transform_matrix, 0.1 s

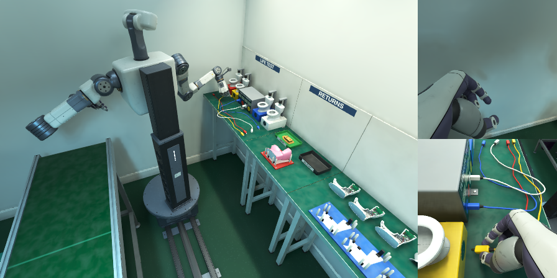R 119 -696 42, -10 -52 -85, -80 55 -24, 1, tips 11 35 124, 16 57 126, 7 45 63, -10 43 56, -22 42 51. L 400 202 125, -10 -57 -82, -98 17 0, 12, tips 15 -28 124, 15 -65 125, 6 -44 74, -10 -40 66, -22 -39 59. Base. Camera -1088 403 894, 63 -46 -63, -60 -80 -2
right matrix: -0.591 -0.800 -0.102 0.119 -0.655 0.550 -0.518 -0.696 0.471 -0.239 -0.849 0.042; gripper: 0.001; thumb: 0.011 0.035 0.124; index: 0.016 0.057 0.126; middle: 0.007 0.045 0.063; ring: -0.010 0.043 0.056; little: -0.022 0.042 0.051
left matrix: -0.141 -0.985 -0.102 0.400 -0.806 0.174 -0.565 0.202 0.574 0.003 -0.819 0.125; gripper: 0.012; thumb: 0.015 -0.028 0.124; index: 0.015 -0.065 0.125; middle: 0.006 -0.044 0.074; ring: -0.010 -0.040 0.066; little: -0.022 -0.039 0.059
base: 0.000 0.000 0.000

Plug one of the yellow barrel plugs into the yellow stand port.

right matrix: -0.609 -0.784 -0.118 0.117 -0.641 0.574 -0.509 -0.704 0.467 -0.234 -0.853 0.042; gripper: 0.000; thumb: 0.016 0.049 0.120; index: 0.018 0.042 0.120; middle: 0.007 0.045 0.062
left index: 0.014 -0.066 0.125; middle: 0.006 -0.044 0.075; ring: -0.010 -0.041 0.067; little: -0.021 -0.039 0.060
